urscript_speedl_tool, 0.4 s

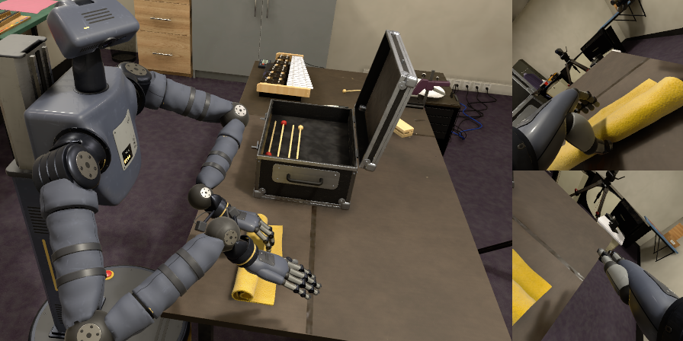R 93 843 736, 8 100 0, 100 -8 4, 29, tips 55 104 74, 27 143 97, 5 153 102, -18 145 97, -40 123 85. L 57 946 976, 34 94 -6, -93 34 16, 71, tips 15 -3 124, 21 -89 125, 4 -89 125, -12 -89 122, -28 -92 108. Base. Camera 1608, 4 57 82, 100 -6 0

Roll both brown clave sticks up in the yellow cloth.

speedl(in_tool([0.000, 0.000, 0.000, 0.00, 0.00, 0.00]), a=5) # right
rq_move(178) # right
set_thumb([0.000, 0.000, 0.000]) # right
set_index([0.000, 0.000, 0.000]) # right
set_middle([0.000, 0.000, 0.000]) # right
set_ring([0.000, 0.000, 0.000]) # right
set_little([0.000, 0.000, 0.000]) # right
speedl(in_tool([-0.002, -0.037, -0.018, 0.00, 0.00, 0.00]), a=5) # left
rq_move(71) # left
set_thumb([0.000, -0.003, 0.000]) # left
set_index([0.000, 0.000, 0.000]) # left
set_middle([0.000, 0.000, 0.000]) # left
set_ring([0.000, 0.000, 0.000]) # left
set_little([0.000, 0.000, 0.000]) # left
set_base([0.000, 0.000, 0.000])
